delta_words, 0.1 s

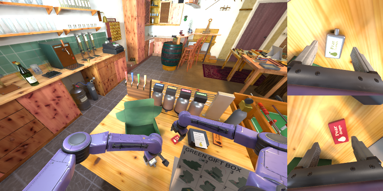R 250 694 386, -6 100 3, 41 5 -91, 80. L 55 704 230, 0 100 0, -85 0 -52, 85. Base. Camera 766, 0 63 78, 100 0 0

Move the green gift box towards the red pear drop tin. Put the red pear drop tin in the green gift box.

R right 14 down 12 near 6 tipnear 1 ccw 10 tipright 3 L right 0 B500500500
